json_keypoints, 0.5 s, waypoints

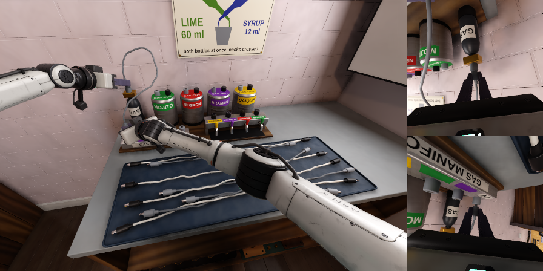R 682 255 93, 67 63 -39, -69 73 -1, 16. L 818 259 232, 86 -30 -40, 33 94 0, 16. Base. Camera 151 -10 471, 76 -8 -64, -11 -99 0
{"right": {"points": [601.3, 179.4, 140.2, 694.0, 241.9, 93.1, 669.3, 268.0, 92.9]}, "left": {"points": [714.8, 295.4, 280.9, 824.4, 276.3, 232.4, 812.6, 242.3, 232.5]}, "base": [0.0, 0.0, 0.000]}

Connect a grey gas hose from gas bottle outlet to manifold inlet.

{"right": {"points": [603.1, 176.2, 119.3, 688.1, 241.5, 64.3, 674.4, 256.2, 64.3]}, "left": {"points": [714.2, 296.1, 273.6, 819.4, 269.0, 221.6, 812.7, 250.2, 221.6]}, "base": [0.1, 0.0, 0.000]}
